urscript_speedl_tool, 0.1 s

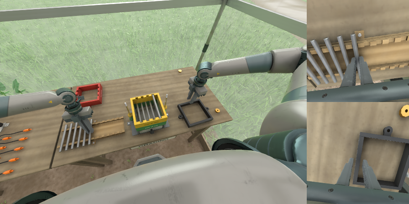R 268 601 433, 1 100 0, 30 0 -96, 28. L -397 631 215, 9 94 -33, 97 0 25, 11. Base. Camera 658, 0 82 57, 100 0 0

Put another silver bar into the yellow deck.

speedl(in_tool([0.000, 0.000, 0.000, 0.00, 0.00, 0.00]), a=5) # right
rq_move(200) # right
speedl(in_tool([-0.062, 0.081, -0.159, 0.00, 0.00, 0.00]), a=5) # left
rq_move(255) # left
set_base([0.000, 0.000, 0.00])
